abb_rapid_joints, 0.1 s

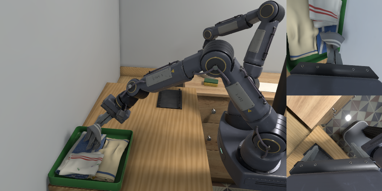R joints 29 -13 -13 117 -20 63 -90, 225 -441 154, 0 0 -100, -81 58 0, 110. L joints -20 44 -13 82 -48 21 -43, 688 125 125, 68 0 -73, 73 0 68, 3. Torso joints 485. Base. Camera 418 987 706, 10 -88 -46, -99 -13 2
T_ROB_R: MoveAbsJ [29.0,-12.9,-13.0,116.8,-19.7,63.2,-89.5], vmax, fine, tool0;
T_ROB_R: g_MoveTo 110.0;
T_ROB_L: MoveAbsJ [-20.3,44.3,-12.8,82.1,-48.0,20.9,-43.2], vmax, fine, tool0;
T_ROB_L: g_MoveTo 3.3;
Set_torso [485.1];
Set_base [0.0,0.0,0.0];

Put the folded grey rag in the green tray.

T_ROB_L: MoveAbsJ [-21.7,44.3,-14.8,84.4,-48.8,19.5,-40.9], vmax, fine, tool0;
T_ROB_L: g_MoveTo 0.0;
Set_base [0.0,-0.2,0.0];
